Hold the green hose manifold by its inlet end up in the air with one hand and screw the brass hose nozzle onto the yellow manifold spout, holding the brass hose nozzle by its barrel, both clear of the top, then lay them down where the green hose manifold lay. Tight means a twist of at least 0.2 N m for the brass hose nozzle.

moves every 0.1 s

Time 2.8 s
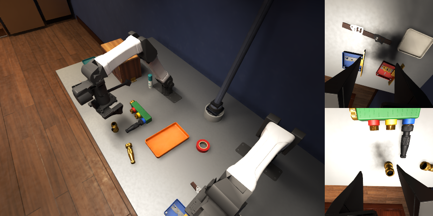C549 R447676403501600498566498425075 L546675294499600501568502427075

R500500500500500500477
R501500488493490501500
R502501470481475503500
R505501453470459505500
R510501439462447508500
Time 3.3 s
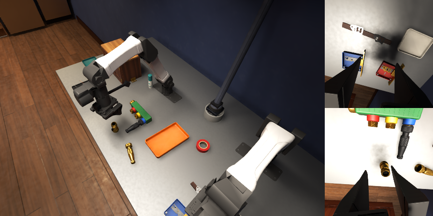C549 R448678399503599489577491437052 L546675294499600501568502427075

R514495431457441512500
R515490428455439515500
R517487430455440518500
R518484431455442520500
R519488435458448520500
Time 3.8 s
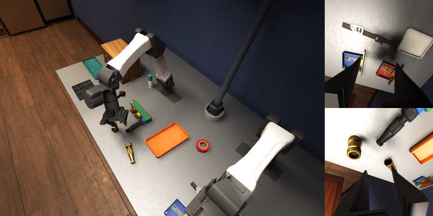C549 R456680380512587453599487501052 L546675294499600501568502427075

R520494440462455519500
R518510454473468513500
R514530473487483506500
R509534486496493502500
R503527492
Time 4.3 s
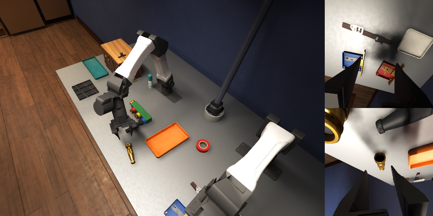C549 R462686370520578441595499530052 L546675294499600501568502427075

R501520494500499500500
hold
hold
R502512492499502500500
R503517487499507500500
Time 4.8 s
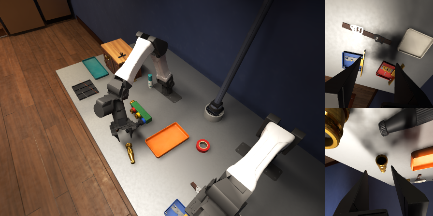C549 R462688369519578440595500530052 L546675294499600501568502427075

R506525484499509500500
R509533484
R508537487
R506536493502504500500
R503529496503503500500
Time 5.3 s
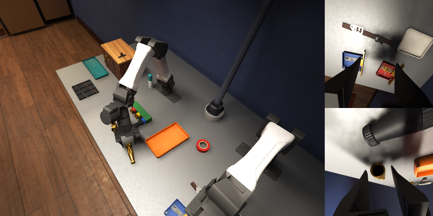C549 R466697366517577439597498525052 L546675294499600501568502427075

R500520497
hold
R500511498501501501460
R500510498501501501460
R500510498501501501460
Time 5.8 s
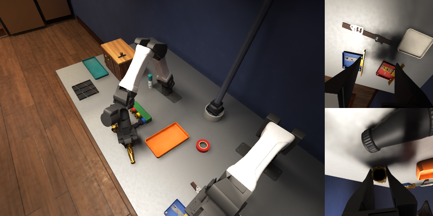C549 R465698365517577439597498524030 L546675294499600501568502427075

R501511499501501501470
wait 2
R501483503499499500500 L495488519506498506469
R503456505497497499500 L489474538511496512500
R512432507495496498500 L483459555515495519500
R524410505493496497500 L481444568518495525500
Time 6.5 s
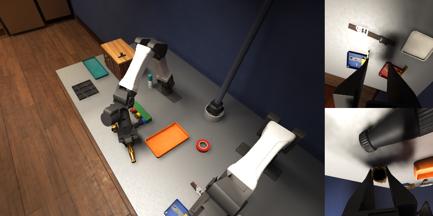C549 R466696367518579441597496524030 L544673298493600506569509428044

R537397498487494498500 L481434574519496528500
R548398495484493498500 L484431575520497528500
R563411498485490496500 L487433575521498526500
R573423505488489493500 L489435574522499524500
R575429511489488492500 L491431574523501524500
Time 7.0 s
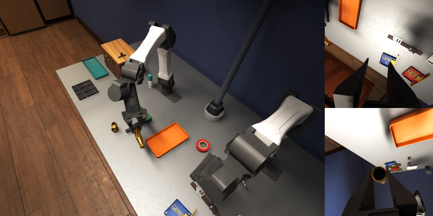C549 R480665366522569431595502532030 L537650319461590520561542433044

R573428516488488492500 L491426572522503525500
R573426520486487491500 L492423569521505526500
R574424522484485491500 L492422567521508527500
R575422522481481489500 L497421567521510527500
R574421522479477489500 L503425566521511524500
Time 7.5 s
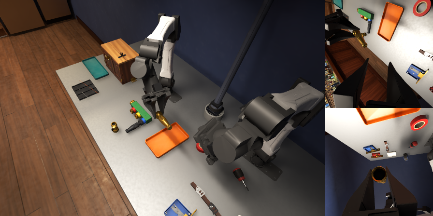C549 R504644372537558427589501546030 L534628341440569541542570442044

R569421517477475489500 L509430562520512521500
R561423513476474490500 L513437555517512519500
R549433511478478492500 L513447544513510516500
R537445510482482494500 L513459533509508513500
R525457508 L509470522505506510500
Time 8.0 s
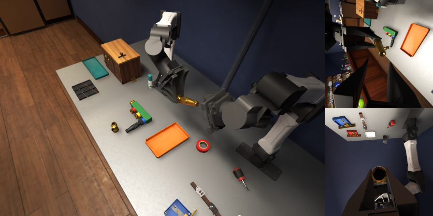C549 R522625376559540430575504565030 L537611358436550559522585452044

hold
hold
hold
L489495503499498507500
L475503501499494508500
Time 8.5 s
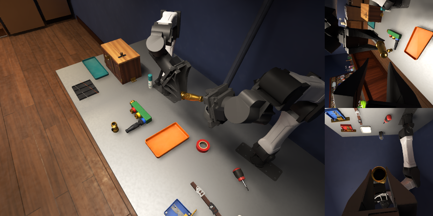C549 R524623377562537431573505568030 L538608360436547561519587454044

L466510505500493510500
L462516510502492510500
L463517515502493510500
L469516521502494509500
L477512523501496508500
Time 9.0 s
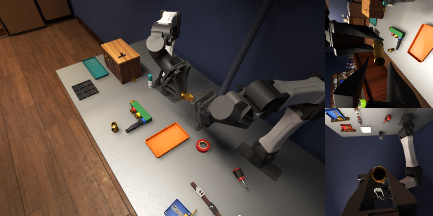C549 R524623377562537431573505568030 L529617365433542560518589458044

L484508523500497507500
L489505520500498505500
R508476502491496499500 L494503517500499504500
L497501511500499503460
L498499506499498503460
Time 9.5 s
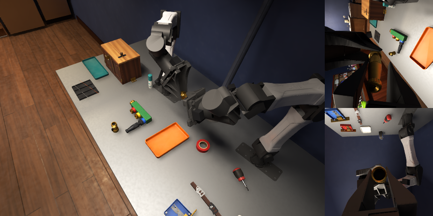C549 R524623377562537431573505568030 L526622373432540562516590459040

L499497502499498503460
L500504499
hold
hold
R507476502491497500516
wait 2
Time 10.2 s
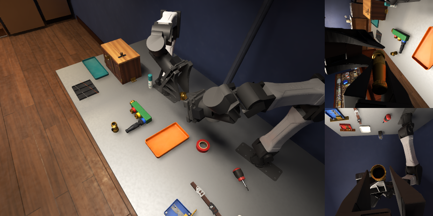C549 R525622377563537431573505569046 L525621374431539561514590459024

hold
R500490511497498498500 L507494500500500501500
R487508526506501497500 L516485497501502502500
R472524536517511493500 L518484494502499496500
R460539540531527488500 L513488494504493487500
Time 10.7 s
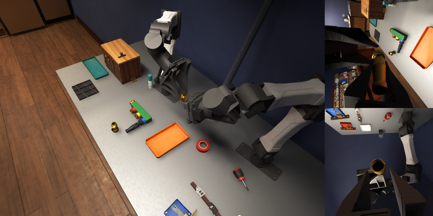C549 R521622379561536429575504566046 L526622372431541560517589459024

R457552537542538482512 L504489497504487481500
R461558529549544478500 L495493504505481476500
R462558525549548477500 L488501509504477471500
R464555524548550477500 L486507514503475469500
R465553527546552478500 L487507515502474470500
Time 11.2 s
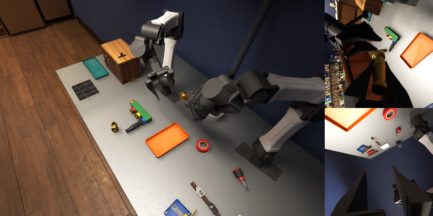C549 R507636387539557428591467523058 L525619375434554552542584466024

R467548530543554479500 L489504514500472473500
R469543532541555481500 L491502512499472476500
R470541533539556481500 L493502511498473480500
R470541533538557483500 L494502509497476483500
R470541533536558484500 L496502507496478486500
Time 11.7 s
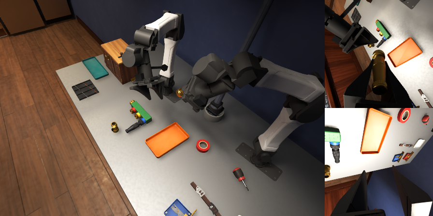C549 R495648395515579440576452455058 L522620382439571536568570478024

R471540534535559486500 L496500507497482490500
R471539535534560488500 L497497508497487494500
R469538536533561490500 L498496506
R468538537532561492500 L497496504
R467538539531562495500
